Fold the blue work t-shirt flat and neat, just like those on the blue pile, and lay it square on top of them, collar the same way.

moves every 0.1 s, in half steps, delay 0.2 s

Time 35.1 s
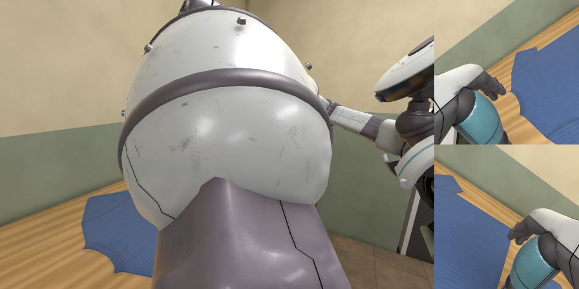C514 R537538476500600500417500556119t521486652i530630654m506630655e646525525 L480535347501600500584500445119t522514652i530370654m506370654e520545239

hold
B495500500
B482500500
B466500500
B454500500
B450500500
B454500500
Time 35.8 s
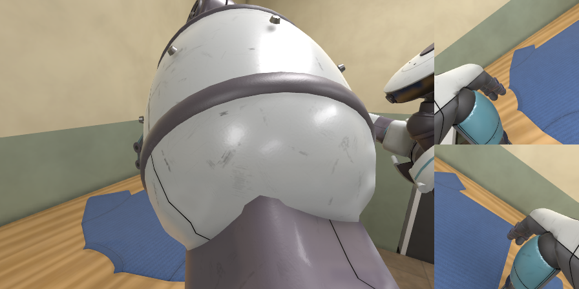C514 R544539472501600499417501556119t521486652i530630654m506630655e652525521 L487536342501600500584499445119t522514652i530370654m506370654e525545235

B465500500
B482500500
hold
hold
hold
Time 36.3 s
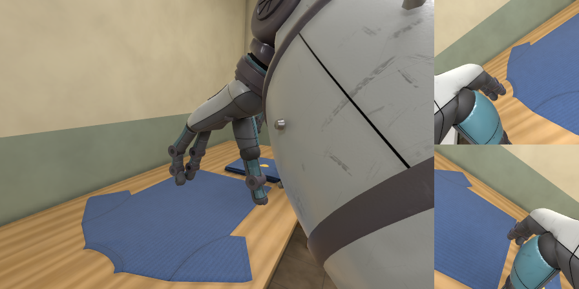C514 R561537460500600500417500556119t521486652i530630654m506630655e670525509 L505534330500600501584500445119t522514652i530370654m506370654e543545223

hold
hold
hold
hold
hold
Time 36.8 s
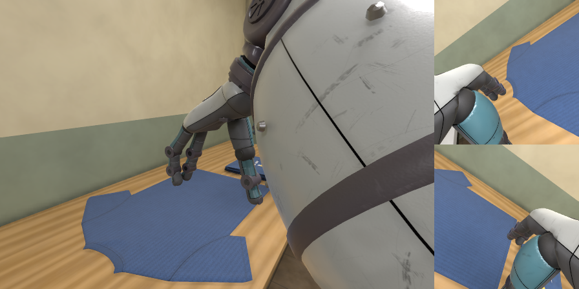C514 R560538461500600500417500556119t521486652i530630654m506630655e669524510 L504534331500600500584500445119t522514652i530370654m506370654e543545224

hold
R500500500 L502502500
R502510502500496500500t500503501i500497501m500496500 L503510505t500497501i500503501m500504500
R501520506500492500500t500507501i500493501m500493500 L504520511500502500500t500493501i500507501m500507500
R498530512500490500500t500510501i500490501m500490500 L508530515t500490501i500510501m500510500
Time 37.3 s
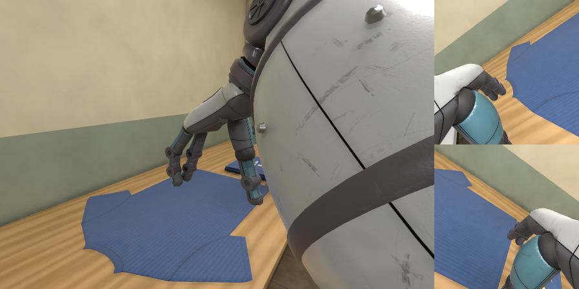C514 R560538461500600500417500556119t521486652i530630654m506630654e669525510 L504535332500600500584500445119t522514652i530370654m506370654e543545224

R498534514500488500500t500510500i500490500m500490500 L509536518500504500500t500490500i500510500m500510500
R500538514500484500500t500510500i500491500m500489500 L511540520500504500500t500490500i500509500m500511500
R502542514500484500500t500510500i500490500m500489500 L511544522500504500500t500490500i500510500m500511500
R499546516500482502500t500511500i500490500m500489500 L512550526500504500500t500489500i500510500m500511500
R499550518500480502500t500511500i500490500m500490500e534526503 L514554529500504500500t500489500i500510500m500510500
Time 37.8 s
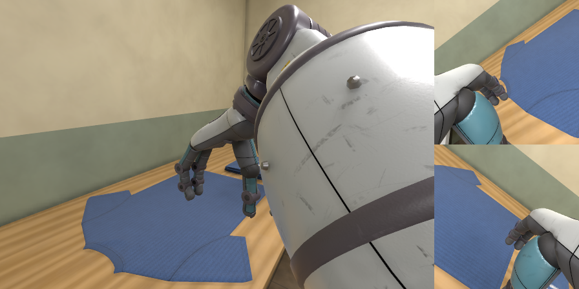C514 R560547464501600500411500545092t521502653i530614655m506614654e674530511 L506544336500600500582500443092t522498653i530386655m506386654e544546223

R499554520500480500500t500511500i500490500m500490500e534524503 L515556531502504500500t500489500i500510500m500510500
R501556520498480500500t500510500i500489500m500489500e536528504 L515560531502506500500t500489500i500511500m500511500
R499560520498478500500t500510500i500489500m500489500e536532504 L515562531500506500500t500490500i500511500m500511500
R499560522500476502500t500509500i500494500m500490500 L515562531500506500500t500492500i500505500m500505500
R499560522500476502500t500508500i500495500m500495500 L515562533500504500500t500498500i500504500m500504500
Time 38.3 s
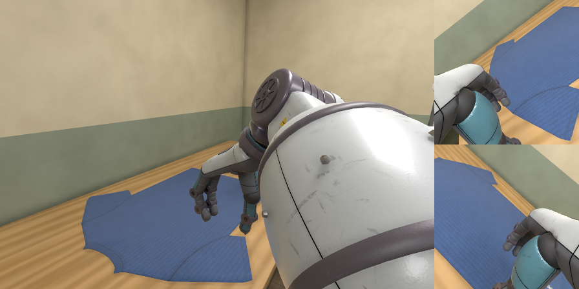C514 R560562469501600500404501528058t521518653i530597655m506597655e682538512 L510560344500600500579500439058t522481653i530403655m506403654e544550223

R500560522500478500500t500502500i500496500m500497500 L517562533500504500500t500498500
R499558522500478500500t500498500i500498500m500499500 L515562531500506500500t500496499i500506499m500503499
R499558520500478500500t500505499i500495499m500497499 L513562530502506500500t499500500i500501500m500501500e496520512
R499556520500480502500t500501500i500499500m500499500 L513558530502506500500t499500500i500499500e496520512
R499552518498482502500t500502500i500498500m500499500 L516554527
